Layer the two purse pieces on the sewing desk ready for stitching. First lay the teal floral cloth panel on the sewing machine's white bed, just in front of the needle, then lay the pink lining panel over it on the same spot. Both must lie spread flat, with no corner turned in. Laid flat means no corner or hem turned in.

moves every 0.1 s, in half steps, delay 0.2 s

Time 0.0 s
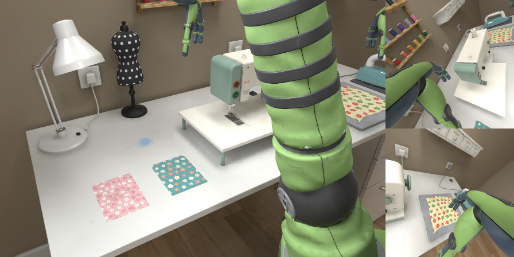C531 R644573491500600500526500597118t515472641i523610644m506610644e660507372 L495559458500600500474500403118t515527641i523390644m506390644e514491344

R501498496 L501498496
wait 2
R501498498e499490502 L501498498e499488504
Re499484504 Le499480504
R503500499e498474506 Le498472506
Re498470506 L503500497e498468506
Re496466505 L503500497e497462508
Re496462507 Le497458509
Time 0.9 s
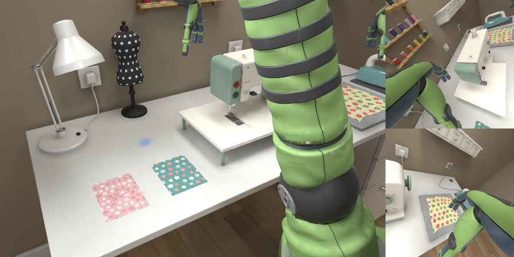C531 R644572491500600500526500597118t515472641i523610644m506610644e660505372 L495558458500600500475500403118t515527641i523390644m506390644e514489345

Re495456509 Le496452511
Re494454511 Le496448513
Re494452511 Le495446515
R501500496e492452512 Le495446515
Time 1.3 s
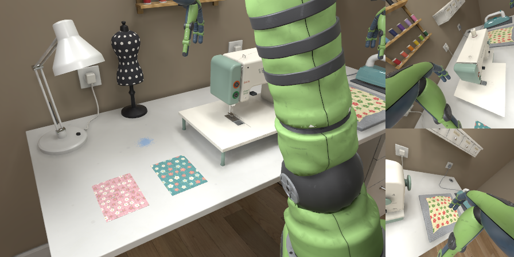C531 R644573491500600500526500597118t515472641i523610644m506610644e659499373 L495559458500600500474500403118t515527641i523390644m506390644e514482346

Re492452512 Le494446517
Re491452514 Le494446519
Re491454514 Le493446521
Re490454516 Le493446521
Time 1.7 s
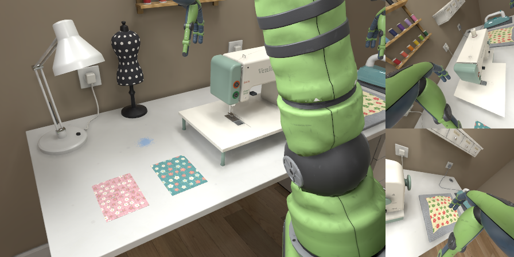C531 R644573491500600500526500597118t515472641i523610644m506610644e658492375 L495559458500600500474500403118t515527641i523390644m506390644e513474348

Re489456515 Le492446523
R501496498e489456515 Le492446523
Re488458517 Le492448525
Re489462515 Le492454523
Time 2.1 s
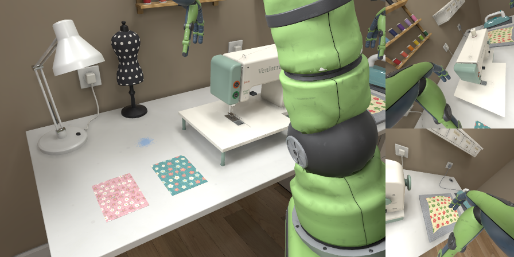C531 R644573491500600500526500597118t515472641i523610644m506610644e657484377 L495559458500600500475500403118t515527641i523390644m506390644e512466351

Re491468514 L501496498e494460519
Re492474510 Le494468517
R501496496
Re496486507 L501496496e499482510
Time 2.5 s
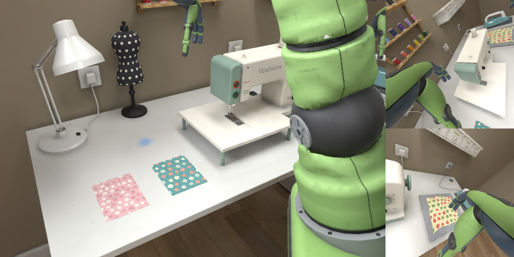C531 R644573491500600500526500597118t515472641i523610644m506610644e655478379 L495559458500600500474500403118t515527641i523390644m506390644e511458354

Le500488506
hold
hold
hold
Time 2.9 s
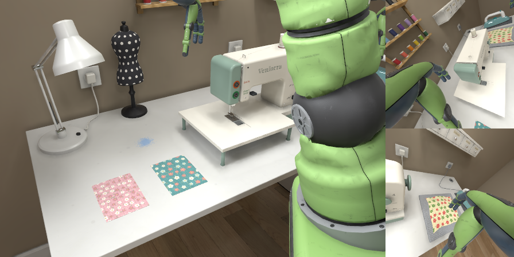C531 R644573491500600500526500597118t515472641i523610644m506610644e654476380 L495559458500600500475500403118t515527641i523390644m506390644e510455356

hold
hold
L498508493500496500500t500495502i500505500m500506500
L495522490500492500500t500490502i500511500m500511500
L491542482498486499500t500489502i500512500m500512500
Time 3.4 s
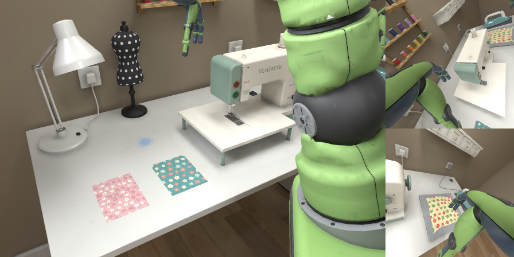C531 R644573491500600500526500597118t515472641i523610644m506610644e654475380 L495559458500600500474500403118t515527641i523390644m506390644e510455356

L488560479498480499500t500491503i500512500m500512500
L484576473498474499500t500491501i500512500m500512500
L483590469499470497500t500491500i500512500m500512500
L482596466499468497500t500495498i500512500m500512500
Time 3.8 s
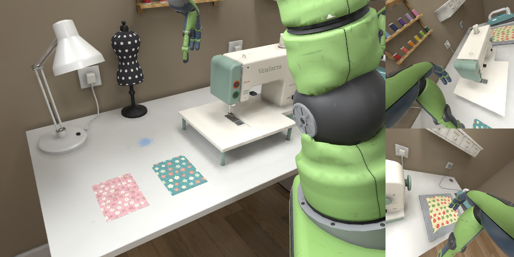C531 R644572491500600500526500597118t515472641i523610644m506610644e654475380 L494564456500600499480499402099t515516644i523403644m506403644e510455357

L480598466498468499500t500497498i500512500m500512500
L480584470498472499500t500499497i500512500m500512500
L486566474497478501500t500494499i500512500m500512500
L488552479498482499500t500491502i500512500m500512500
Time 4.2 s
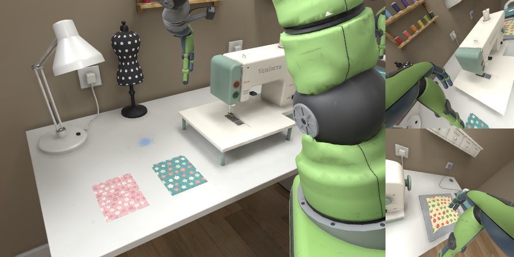C531 R644572491500600500526500597118t515472641i523610644m506610644e654475380 L491578452502600499496499400079t515512645i523418644m506418644e508457362

L491544482498484499500t500488502i500505500m500505500
L491542482498486499500t500489502i500505500m500505500
L492538485498486499500t500489501
L492538485498488499500t500488501
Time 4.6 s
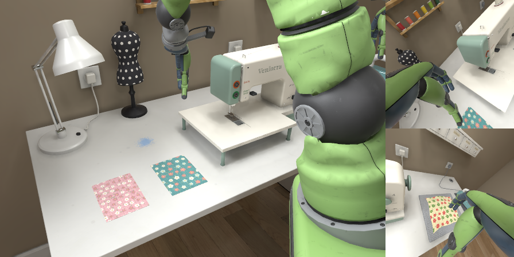C531 R644572491500600500526500597118t515472641i523610644m506610644e654475380 L489588449503600498507497400055t515502645i523432644m506432644e505459366

L494536485500488500500t500488501
L492536485500488500500t500493501i499506498m500503499
L492536485500488500500t500499500i500501500m500501500
L489544482500484500500t500499500i500499500
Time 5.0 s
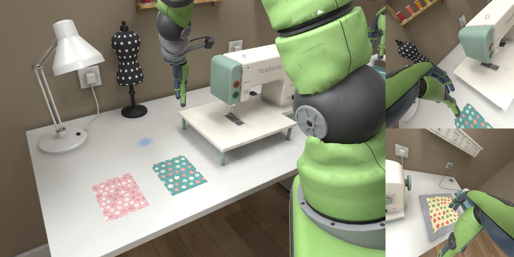C531 R644572491500600500526500597118t515472641i523610644m506610644e654475380 L487594447504600497514496401038t515487646i523434644m506434644e503461369

L484564478498478499500m500499501
L482582473498472499500m500499500e517534592
L477594467496468501500e525544614
L475598466497466501500e536554626
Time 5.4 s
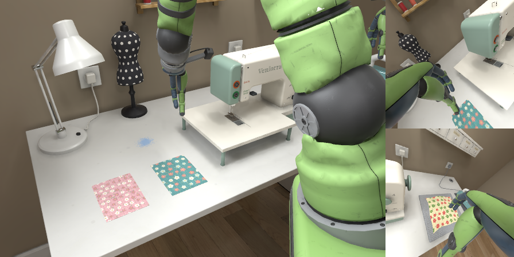C531 R644572491500600500526500597118t515472641i523610644m506610644e654475380 L486602445505600497522496402034t515484647i523435644m506435644e504463375

L475600466497466501500e539566634
L476598471497468501500e542578632
L480590478497474501500e541582622
L483582488497480501500e538584608
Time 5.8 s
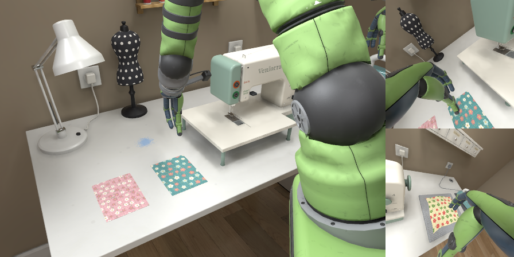C531 R644572491500600500526500597118t515472641i523610644m506610644e654475380 L483617440506600496538494408034t515484647i523435644m506435644e508471393

L486576497e533584596
L490574505e531586589
L492570510e533588583
L494564513e531582572
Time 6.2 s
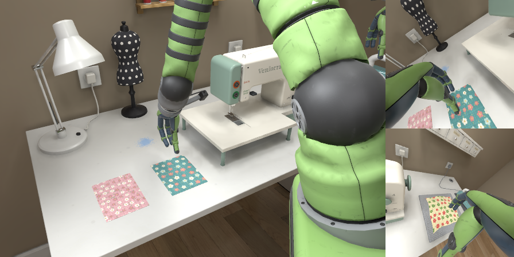C531 R644572491500600500526500597118t515472641i523610644m506610644e654475380 L480630438507600495549492413034t515484647i523435644m506435644e513483410

L496554511e522570554
L497540509
hold
hold
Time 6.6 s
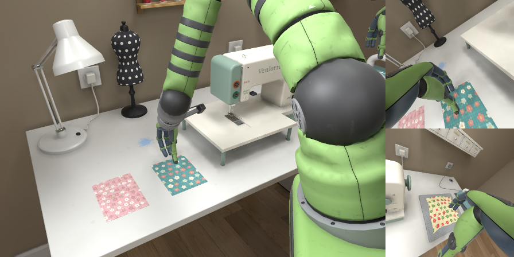C531 R644572491500600500526500597118t515472641i523610644m506610644e654475380 L478641440507600495550492414034t515484647i523435644m506435644e518495421

hold
hold
hold
hold
